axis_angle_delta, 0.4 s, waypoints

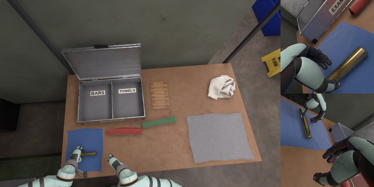R 471 -49 939, 10 8 -99, 75 65 13, 34, tips 13 16 104, 18 62 105, 4 62 105. L 523 146 889, 0 0 -100, -100 2 0, 33, tips 13 -17 104, 17 -62 105, 3 -62 105. Base. Camera 504 -189 1891, 34 -3 -94, -8 -100 0

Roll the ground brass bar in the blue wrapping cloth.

right position: -1.5 11.5 -4.1; rotation: -0.19 0.31 -0.93 19.9; gripper: 3.4; thumb: 0.0 0.0 0.0; index: 0.0 0.0 0.0; middle: 0.0 -0.1 -0.1
left position: -5.4 6.0 0.6; rotation: -0.02 0.04 -1.00 7.7; gripper: 3.4; thumb: 0.0 0.0 0.0; index: 0.0 0.0 0.0; middle: 0.0 0.0 0.0
